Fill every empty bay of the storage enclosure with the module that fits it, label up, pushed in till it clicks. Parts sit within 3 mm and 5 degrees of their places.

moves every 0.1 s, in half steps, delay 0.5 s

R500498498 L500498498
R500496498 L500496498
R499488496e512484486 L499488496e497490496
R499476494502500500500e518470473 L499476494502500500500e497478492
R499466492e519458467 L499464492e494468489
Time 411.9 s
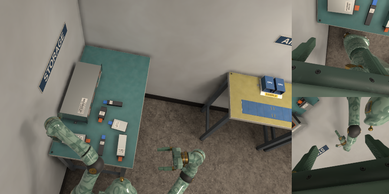C562 R556818314402518495498464407110e615878300 L424821339500600500598500481110e473804301

R499458494e515450467 L497458492e490460487
R500452498e512442470 L498452498e485454482
R500446498e508438472 L500446498e482448478
R499448496e506440475 L499448496e485450480
R499452496e504444475 L499454496e488454486
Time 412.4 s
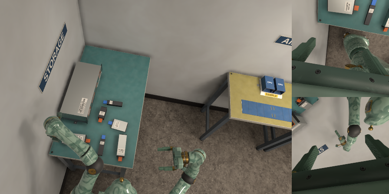C562 R556815313402518495498465406110e617874297 L424817338500600500598500481110e472802300

R500456500e503448477 L500456500e490458489
R500454500e501446478 L500452500e486454486
R500456498e501446478 L500454498e488456488
R499454496e501448480 L498456498e488458490
R500454500e499446482 L500454500e488456488
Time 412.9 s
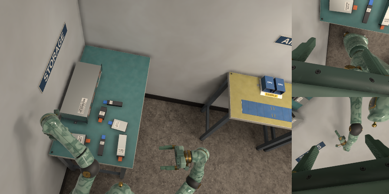C562 R556802312402518495498465406110e620859290 L424804337500600500598500481110e468789295

R500456500e499448480 L500456500e490458489
R500456500e499448480 L500456498e490458489
R500456498e499448482 L500454500e486456490
R500454500e497446482 L500454500e486456490
R500456500e498446484 L498454500e486456490
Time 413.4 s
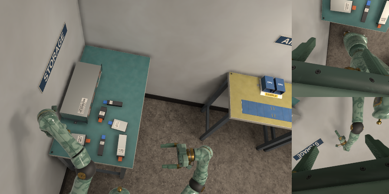C562 R556790312402518495498465406110e620845284 L424793337500600500598500481110e465778292

R500456500e498448484 L500456500e489458492
R500456500e498446484 L500456500e486456490
R500458500e500448484 L500458500e489458492
R500458500e498450486 L500458500e489460494
R500458500e498450486 L500458502e487458494
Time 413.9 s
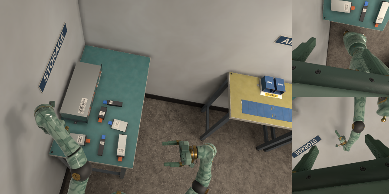C562 R556778313402518495498465406110e620831279 L424781337500600500598500481110e461766289

R500456502e498448486 L500456502e485458494
R500458502e498450486 L500458500e487460496
R500464502e500456486 L500464500500500500500e494464499
R500474500e502464486 L500474502e505470503
R502484502e502476490 L500484502e505480503
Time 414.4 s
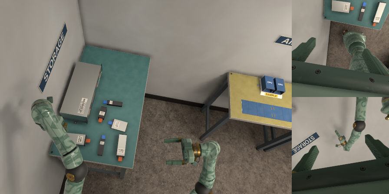C562 R556767313402518495498465406110e619818275 L424770338500600500598500481110e458755287

Re503490493 Le500492502
R500500502498500500500 L500500500
hold
L500496498500500500500
hold
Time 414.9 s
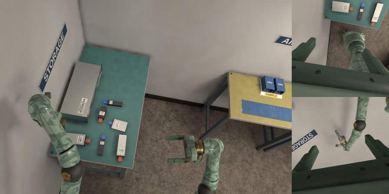C562 R556758313402518495498465406110e619805272 L424761338500600500598500481110e456745286

R499496496
B500497503
B501492507
B502485512
B503480517
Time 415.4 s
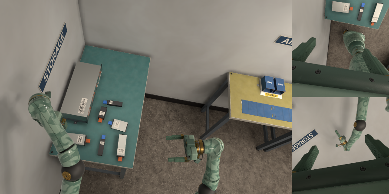C562 R556759314402518495498464407110e619804271 L424761339500600500598500481110e456744286

L504498499 B503474522
B504469527
B505464532
B506459536
R502500500 B506455539
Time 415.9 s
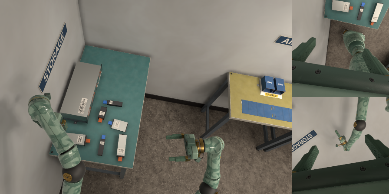C562 R558758315402518493500464407110e621804273 L425761337500600500599500484110e458744285

B507451542
B508447546
B508443549
B509441552
B509438553
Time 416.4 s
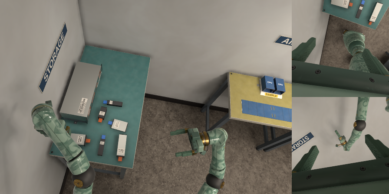C562 R565758320403518482511464407110e631804285 L430761327500600500600500495110e468744280

B510436555
B510435557
B511434558
B511433558
B511433557
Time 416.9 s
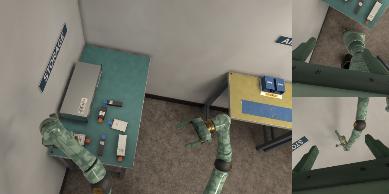C562 R575758330408518465527464410110e646804306 L441761314500600500599500512110e485744274

B510434557
B510435556
B510437555
B509439553
B509441551
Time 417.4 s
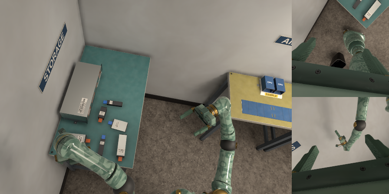C562 R584758344417518447545464418110e658804335 L457761301500600500595500532110e508744271

B508444549
B508448546
B507451542
B506455538
B505460534
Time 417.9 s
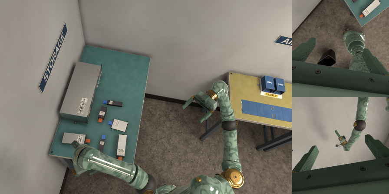C562 R590758359429518432560464428110e665804366 L474761291500600500586500550110e530744272

B505465531
B504470526
B503476521
B502481516
B502487512
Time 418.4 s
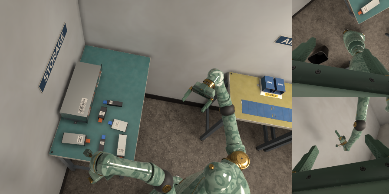C562 R593758372441518422570464439110e665804391 L489761287500600500578500563110e548744276

B501493507
B501497502
B501498501
B503497504
B506495507
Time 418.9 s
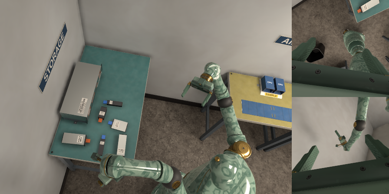C562 R593758378447518417575464445110e664804404 L496761285500600500572500569110e557744280

B508494509
B510492510
B512490512
B514488515
B515487517
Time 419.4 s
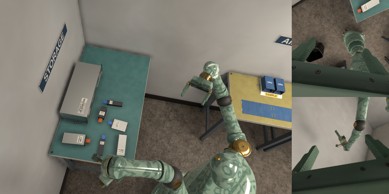C562 R592758379449518416576464446110e663804407 L497761284500600500571500570110e558744281

B517486519
B519485521
B521483523
B522482524
B523481525
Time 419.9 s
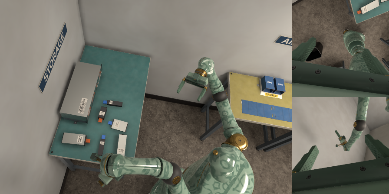C562 R587758385452518414578464449110e657804415 L496761286500600500568500573110e557744285

B524480527
B526479528
B527478529
B528477530
B528477531
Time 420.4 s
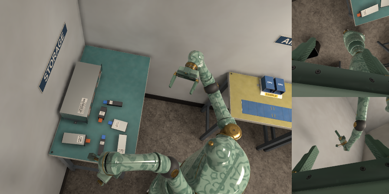C562 R576758394459518410582464455110e644804428 L494761288500600500562500579110e555744291

B528477531
B529477531
B529476532
B529476532
B529476532
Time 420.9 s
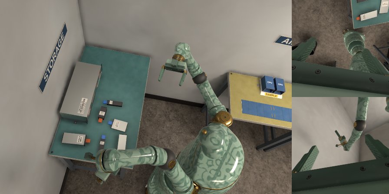C562 R562758404469518407586464464110e627804445 L491761290500600500553500585110e552744299

B530476531
B529477531
B528478531
B527478530
B526478529
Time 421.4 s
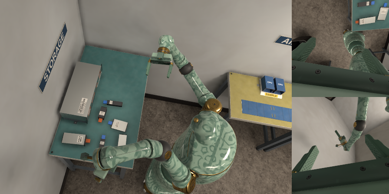C562 R546758413480518404590464474110e605804461 L488761292500600500543500590110e548744308

B525479527
B524480526
B523481525
B522482524
B520484522
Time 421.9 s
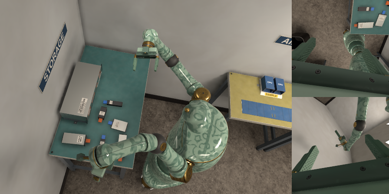C562 R528758420491518402592464485110e582804475 L485761293500600500533500594110e542744316

B519485520
B517486518
B515487517
B513489515
B511491512
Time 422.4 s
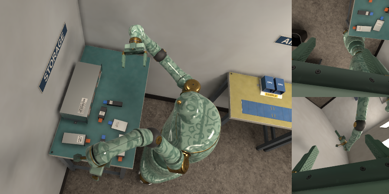C562 R514758425500518402593464493110e561804484 L482761294500600500524500597110e537744323

B509493510
B507494508
B505495506
B503497503
hold
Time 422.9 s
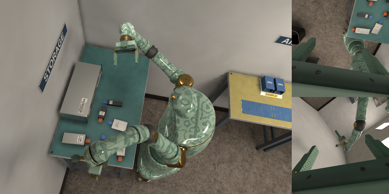C562 R504758427506518402593464499110e547804490 L480761295500600500518500598110e533744327

hold
hold
hold
R500496498498500500500
R501492496494500501500
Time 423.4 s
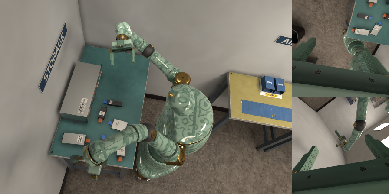C562 R500758428508518402593464501110e541804492 L479761295500600500516500599110e531744328

R501486492490500502500e500506500
R500482490486500502500e503502504
R498476488482498503500e502504502
R498470486476498502500e502508502
R498464484472500500500e502512502
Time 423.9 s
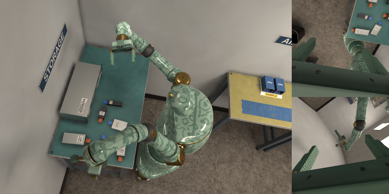C562 R500758428508517402593464501110e541804492 L479761295500600500516500599110e531744328

R496458486469502497500e502512502
R493454491465502493500e500516500
R489448496460502492500e502514502
R484444500457504486500e502516502
R477442506455504481500e502514502
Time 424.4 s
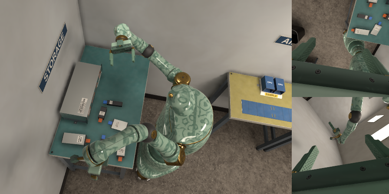C562 R500752424509501400594466508110e541805492 L479761295500600500516500599110e531744328

R468446513452506475500e502520502
R457450523448508468500e505520503
R446458529449508461500e504522501
R431472535450510453500e504522501
R419490537451510445500e504522501
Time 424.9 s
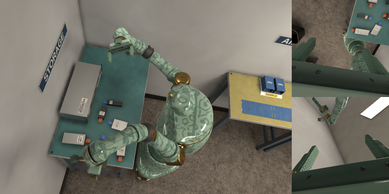C562 R496739423505468405591463517110e541808492 L479761295500600500516500599110e531744328

R407514537454510438500e507522503
R398540534459510431500e506522501
R395568528464510425500e506524501
R398596518469510420500e506522501
R404626507477508415500e506522501
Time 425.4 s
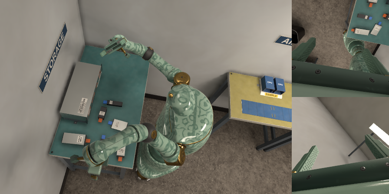C562 R482729430481433428577444531110e542813492 L479761295500600500516500599110e531744328

R420652494484506411500e506522501
R442672481492502412500e506520501
R467684473498498411500e509518503
R496690464505496412500e509516503
R524692460511492413500e506516501
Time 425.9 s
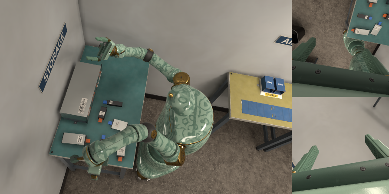C562 R456745436433442454534420549110e543818493 L479761295500600500516500599110e531744328

R550686460518488418500e506514501
R571674463522482422500e506514501
R590658468525478427500e506512501
R603640474526476433500e506512501
R609622483527474439500e506512501
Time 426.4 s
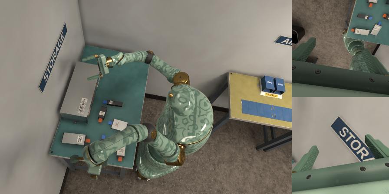C562 R447791430411506454468420551110e545824493 L479761295500600500516500599110e531744328

R610604491526470445500e504512499
R609584497525468454500e504510499
R602570502524470460500e504510499
R594556506523470464500e502508498
R582544510519470469500e502506498
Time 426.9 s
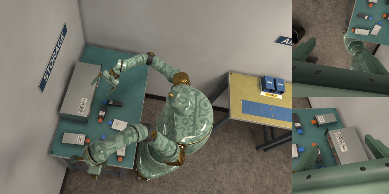C562 R468833421444565449418450527110e547828493 L479761295500600500516500599110e531744328

R571534511516474475500e502506498
R559526513515476481500e502504500
R549518513512480484500e500504500
R538512510508484487500e500502500
R527510506507488491500e500502500
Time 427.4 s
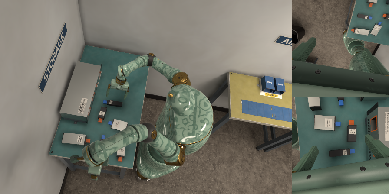C562 R495853422486589457402482495110e549831493 L479761295500600500516500599110e531744328

R517506505505492495500e500500498
R509502503502496498500
hold
hold
hold
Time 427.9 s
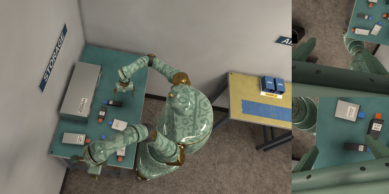C562 R508858425507594465403498476110e550833493 L479761295500600500516500599110e531744328

R490512487500494500500
R480526475500488500486
R468540464500478500500
R463548459500468500484
R458554454500464500500
R456556452500462502487
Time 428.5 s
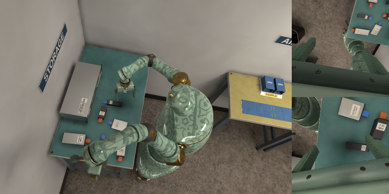C562 R509859425509594467404500473110e550833493 L479761295500600500516500599110e531744328

R454556450502460502500
R456552452502460502487e464528412
R456546454500462502500
R459542458500462502487
R464534461500460502500
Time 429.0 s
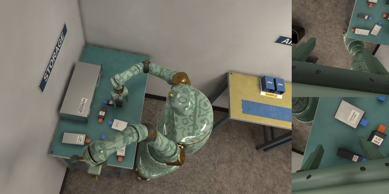C562 R501869416517594469412500453083e541840481 L479761295500600500516500599110e531744328

R468526466500460502500
R473520472500460502500
R478514477500462502500
R485510482500462500500
R488508488500466500500e488480461
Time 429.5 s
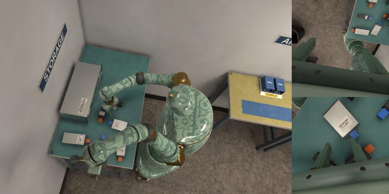C562 R490883404526594477434501425044e532845459 L479761295500600500516500599110e531744328

R495512491500474502500e492488475
R497514494500482502500
R502510498
R502504500
hold
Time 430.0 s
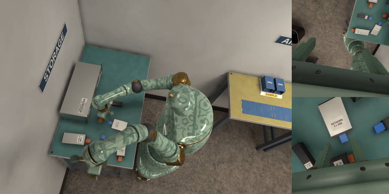C562 R483888397533594488464500407044e527842441 L479761295500600500516500599110e531744328

hold
hold
hold
R502514500
R504530499
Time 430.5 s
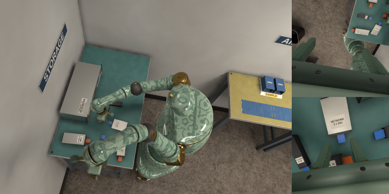C562 R483891396534594492477500403044e526841437 L479761295500600500516500599110e531744328

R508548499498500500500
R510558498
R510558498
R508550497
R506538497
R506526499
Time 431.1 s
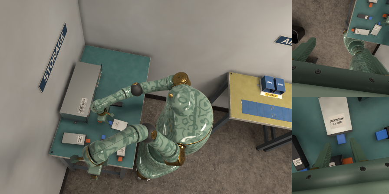C562 R483895396534594492477500403044e527842436 L479761295500600500516500599110e531744328

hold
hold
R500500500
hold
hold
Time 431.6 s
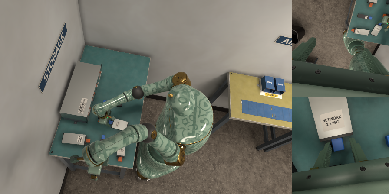C562 R485908395534594492477499403044e530847434 L479761295500600500516500599110e531744328

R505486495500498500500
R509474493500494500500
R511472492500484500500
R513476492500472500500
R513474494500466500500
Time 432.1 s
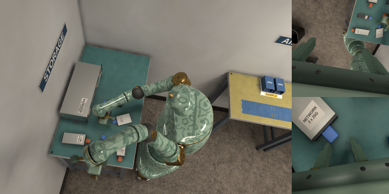C562 R485909395534594492477499403044e530848433 L479761295500600500516500599110e531744328

R514470496500464500500
R510466502500464500500
R509462507502464500500
R505462509502466500500e484470517
R504464512500468500500e479464523
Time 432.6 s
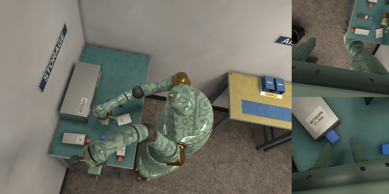C562 R487903393534594496491499400044e530848434 L479761295500600500516500599110e531744328

R500468514500476500500e483470523
R502478514500486498500e491480518
R501488508500494498500
R501494504
hold
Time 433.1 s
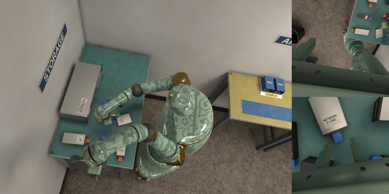C562 R490894394533594508523500403044e528845436 L479761295500600500516500599110e531744328

hold
R504514499e502504502
R508532501e504510501
R512550502500498500500e512524500
R514558502
R514558500
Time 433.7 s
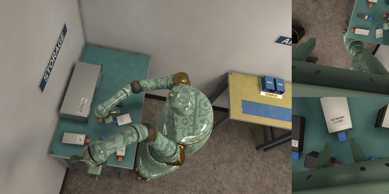C562 R490891397532594511533500405044e525840440 L479761295500600500516500599110e531744328

R512550502
R509538503500498500500
R505526503
R504514499
R502504500
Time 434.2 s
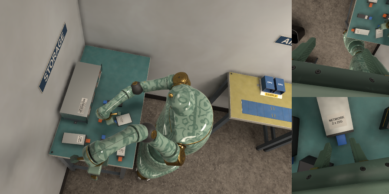C562 R492900397532594511533500406044e528844439 L479761295500600500516500599110e531744328

hold
hold
hold
hold
R500498500
